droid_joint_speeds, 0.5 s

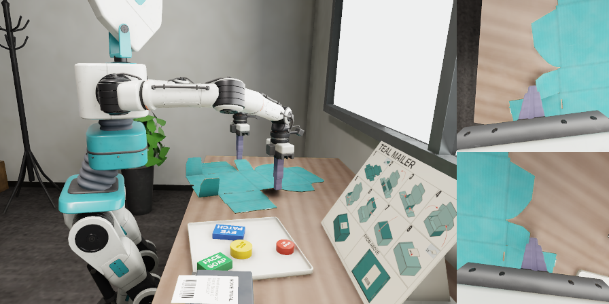R joints 92 25 -111 64 101 -73 37, 581 -198 825, 0 -1 -100, 0 -100 1, 0. L joints 86 27 -98 65 90 -80 38, 580 207 825, 0 1 -100, 1 -100 -1, 0. Torso joints 339. Base. Camera 57 -1207 1249, 30 92 -26, 95 -31 1

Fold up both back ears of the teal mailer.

[0.04, 0.02, -0.05, 0.01, 0.05, 0.01, -0.03, 1.00, 0.05, 0.02, -0.06, 0.01, 0.05, 0.01, -0.02, 1.00, -0.005, 0.000, 0.000, 0.000]
